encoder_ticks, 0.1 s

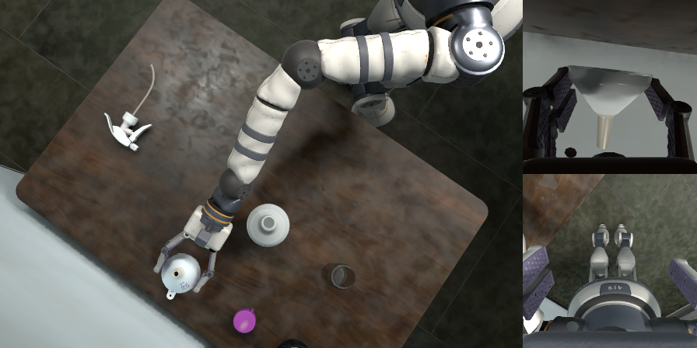R joints 156 9 92 85 -43 -101 82, 281 17 343, 0 0 -100, 0 -100 0, 120. L joints 109 -11 -58 69 35 10 -134, 631 522 65, 63 68 -37, -76 64 -12, 77. Torso joints 402. Camera 464 515 1252, -3 -14 -99, -99 16 0
3822,2150,3093,3020,1561,896,2984,120,3290,1924,1389,2831,2442,2158,522,77,402

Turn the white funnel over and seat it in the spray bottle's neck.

3822,2150,3093,3021,1561,897,2985,120,3436,1896,1471,2970,2372,2195,543,73,402
